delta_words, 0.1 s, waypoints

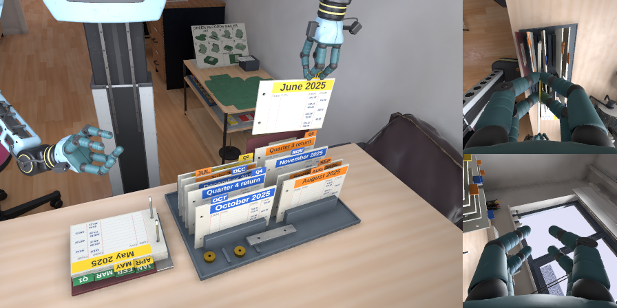R -239 436 594, 89 -38 -24, -40 -92 -4, 26, tips 19 -21 131, 19 21 131, -19 21 131, -19 -21 131. L 228 320 792, -5 100 -2, 33 0 -95, 0, tips 19 6 130, 19 -6 131, -19 -6 130, -19 5 131. Base. Camera 1438, 4 59 81, 100 -6 0

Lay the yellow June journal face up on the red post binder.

R right 21 up 38 near 4 tipnear 1 ccw 14 tipright 7 open 1i500500500m500500500r500500500 L left 63 up 9 near 45 tipnear 6 cw 21 tipleft 11t500477486i500535473m500534473r500464471 B500499500
